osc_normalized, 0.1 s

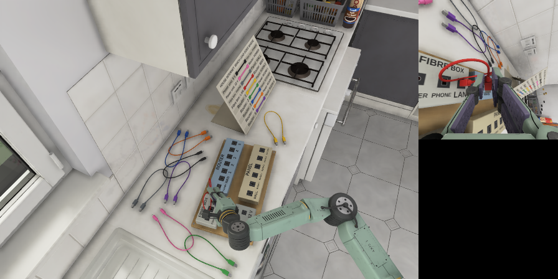R 903 -224 130, 59 -68 -43, -1 -54 84, 13. Base. Camera 672 301 1197, 24 -57 -79, -94 -33 -6

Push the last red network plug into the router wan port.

[0.009, -0.088, -0.009, 0.061, -0.182, -0.202, 1.00, 0.000, 0.000, 0.000]
